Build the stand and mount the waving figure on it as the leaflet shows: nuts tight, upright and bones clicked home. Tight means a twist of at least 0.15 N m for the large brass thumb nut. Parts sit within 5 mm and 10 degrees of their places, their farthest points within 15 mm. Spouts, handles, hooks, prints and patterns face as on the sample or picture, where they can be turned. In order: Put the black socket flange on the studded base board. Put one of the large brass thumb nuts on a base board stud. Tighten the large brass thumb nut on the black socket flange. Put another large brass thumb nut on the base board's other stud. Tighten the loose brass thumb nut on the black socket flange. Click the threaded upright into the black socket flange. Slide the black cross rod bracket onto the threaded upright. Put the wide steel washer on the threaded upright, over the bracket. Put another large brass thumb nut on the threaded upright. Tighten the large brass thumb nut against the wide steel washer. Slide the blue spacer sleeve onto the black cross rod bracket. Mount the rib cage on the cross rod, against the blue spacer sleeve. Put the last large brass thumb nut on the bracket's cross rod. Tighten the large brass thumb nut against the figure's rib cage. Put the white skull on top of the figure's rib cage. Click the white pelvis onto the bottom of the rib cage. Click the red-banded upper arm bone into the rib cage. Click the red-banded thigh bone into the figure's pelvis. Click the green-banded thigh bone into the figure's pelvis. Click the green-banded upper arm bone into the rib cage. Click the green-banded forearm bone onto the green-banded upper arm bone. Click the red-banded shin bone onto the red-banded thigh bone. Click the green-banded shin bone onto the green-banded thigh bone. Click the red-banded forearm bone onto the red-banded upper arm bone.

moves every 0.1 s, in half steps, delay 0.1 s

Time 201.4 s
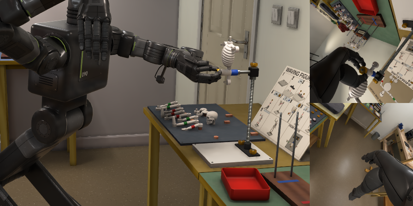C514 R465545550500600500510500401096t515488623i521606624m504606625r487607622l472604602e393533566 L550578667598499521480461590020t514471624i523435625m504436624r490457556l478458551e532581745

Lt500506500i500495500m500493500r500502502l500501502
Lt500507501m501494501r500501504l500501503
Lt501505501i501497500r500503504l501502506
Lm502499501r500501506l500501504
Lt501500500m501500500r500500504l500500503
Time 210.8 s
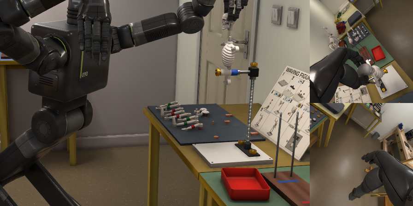C514 R465545550500600500510500401096t515488623i521606624m504606625r487607622l472604602e393533566 L559531670497600502478498598029t515475624i524431625m506431625r490457556l478459551e530538738

L499516486
L500516502
hold
hold
hold
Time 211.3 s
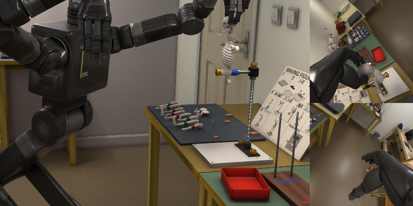C514 R465545550500600500510500401096t515488623i521606624m504606625r487607622l472604602e393533566 L559534668497600501478498598029t515475624i524431625m506431625r490457556l478459551e530540738

hold
L498498502
L499498504
L497498507
hold
hold
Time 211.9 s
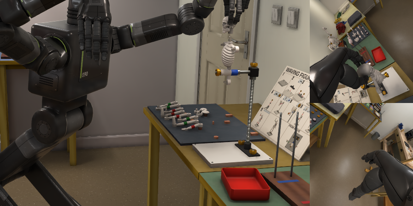C514 R465545550500600500510500401096t515488623i521606624m504606625r487607622l472604602e393533566 L559534669497600501478498598029t515475624i524431625m506431625r490457556l478459551e530540738

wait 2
L498502502502500500500
L498506502
L498508502
L499508504
L499508504
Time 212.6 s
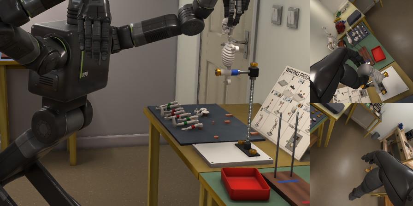C514 R465545550500600500510500401096t515488623i521606624m504606625r487607622l472604602e393533566 L559535668498600502478497598029t515475624i524431625m506431625r490457556l478459551e531541739

L499508504
L498508502
L498508502
L498508502
L499508504e502502508
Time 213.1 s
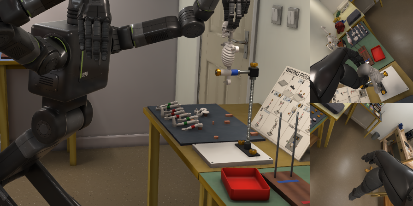C514 R465545550500600500510500401096t515488623i521606624m504606625r487607622l472604602e393533566 L559538669498600502478497598029t515475624i524431625m506431625r490457556l478459551e531544740

L499510504
L499510504
L498508502
L498508502
hold
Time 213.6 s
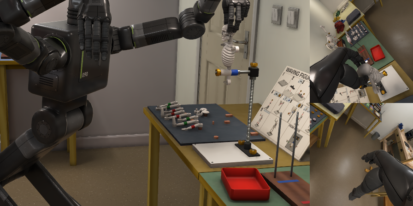C514 R465545550500600500510500401096t515488623i521606624m504606625r487607622l472604602e393533566 L559540669498600502478498598029t515475624i524431625m506431625r490457556l478459551e532545741

L498498502
L500498502
hold
L499498504
hold
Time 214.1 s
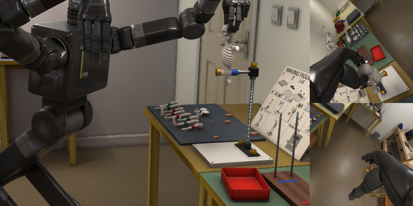C514 R465545550500600500510500401096t515488623i521606624m504606625r487607622l472604602e393533566 L559540669498600502478497598029t515475624i524431625m506431625r490457556l478459551e532545741

hold
Lt501487497i498507498m500507498
Lt500497500i500502500m500502500
Lt500501500i500499500m500499500
Lt500501500i500498500m500498500
Lt500501500i500498500m500498500
Lt500502500i500498500m500498500
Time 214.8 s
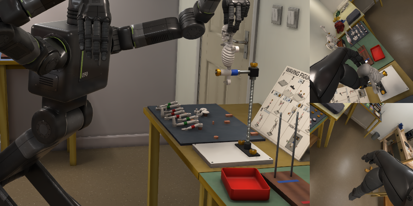C514 R465545550500600500510500401096t515488623i521606624m504606625r487607622l472604602e393533566 L559540669498600502478497598033t515478624i524429625m506429625r490457556l478459551e532545741

Lt500503500i500497500m500497500
Lr500500501l500500501
Lr500502504l500500503
Lr500501503l500501503
L498492502t500503500i500497500m500497500r500502506l501502505
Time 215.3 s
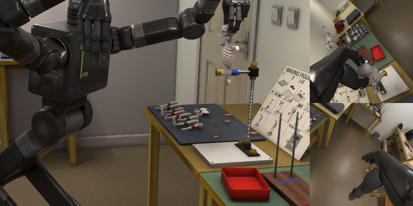C514 R465545550500600500510500401096t515488623i521606624m504606625r487607622l472604602e393533566 L559541669498600502478497598039t515480624i524426625m506426625r490458558l478459553e532545741

L498476502l500501503
L505468503m500497500r500500504l500500503
L523484509498496500500r500500502l500500502
L540516522498494502500t500503500i499497500m500497500r500500502
L552554542498494502500t500509500i499491500m500492500r500500502
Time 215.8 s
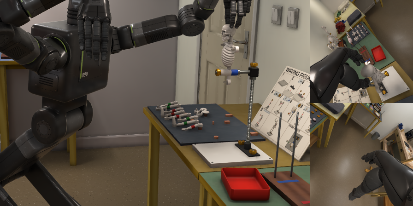C514 R465545550500600500510500401096t515488623i521606624m504606625r487607622l472604602e393533566 L562537669497600501476498597045t515483624i524423625m506422625r490459564l478460558e531542740

L555578562499496504500t500514500i500486500m500487500r500500502l501500501
L542588581t500514500i500486500m500486500
L524584591498500502500
L507580599498502502500l500501501
L496576603498504502500t500502500e483560598
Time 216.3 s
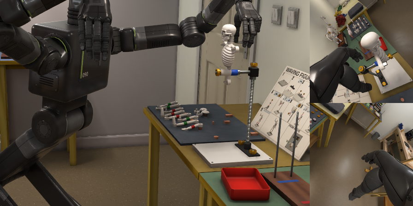C514 R465545550500600500510500401096t515488623i521606624m504606625r487607622l472604602e393533566 L572557687494600500474498597078t515499624i524406625m506406625r490460566l479460559e532560758

L488574605500506502500e473552600
L486574605500506502500
L483572602500506502500
L480572603
L476572604500504500500
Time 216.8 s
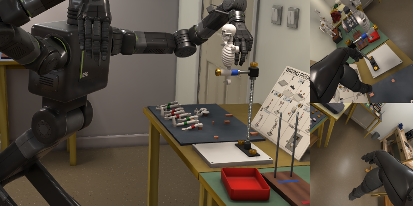C514 R465545550500600500510500401096t515488623i521606624m504606625r487607622l472604602e393533566 L569577714493600501479498598080t515501624i524406625m506406625r490460566l478461560e523572784

L476570604500506500500
L475570602
L473570602500504500500
L471570603498504500500
L469570603498504500500
